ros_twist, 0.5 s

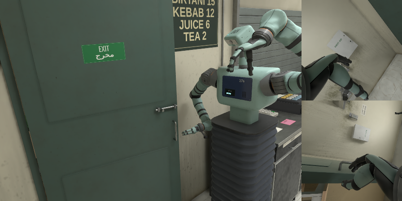R 177 -330 970, 65 -66 -38, 74 46 48, 36, tips 13 15 105, 18 64 105, 4 63 105. L 490 279 1513, 27 0 -96, -95 19 -26, 81, tips 13 10 103, 18 -89 104, 3 -89 105. Camera 1117 656 1621, -54 -80 -27, -81 58 -8

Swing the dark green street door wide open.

right_twist: {linear: {x: -0.028, y: -0.185, z: 0.077}, angular: {x: -0.17, y: -0.67, z: -0.02}}
right_gripper: {position: 0.036}
right_thumb: {thumb_x: 0.000, thumb_y: 0.000, thumb_z: 0.000}
right_index: {index_x: 0.000, index_y: 0.000, index_z: 0.000}
right_middle: {middle_x: 0.000, middle_y: 0.000, middle_z: 0.000}
left_twist: {linear: {x: -0.001, y: -0.001, z: 0.001}, angular: {x: 0.00, y: 0.00, z: 0.00}}
left_gripper: {position: 0.081}
left_thumb: {thumb_x: 0.000, thumb_y: 0.000, thumb_z: 0.000}
left_index: {index_x: 0.000, index_y: 0.000, index_z: 0.000}
left_middle: {middle_x: 0.000, middle_y: 0.000, middle_z: 0.000}
